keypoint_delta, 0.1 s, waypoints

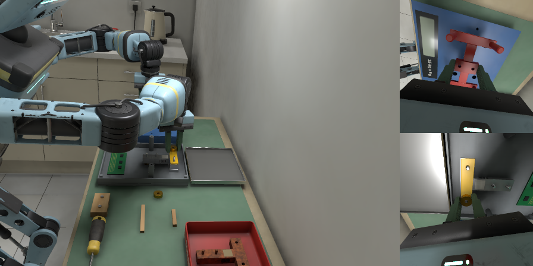R -38 527 964, 0 100 0, -92 0 -39, 24. L -148 476 1190, 1 100 0, 99 -1 12, 50. Base. Camera 1393, 4 43 90, 100 -9 0

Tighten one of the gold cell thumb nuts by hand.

R501500499510499505488499496 L499500501492500496512500499 B500499500
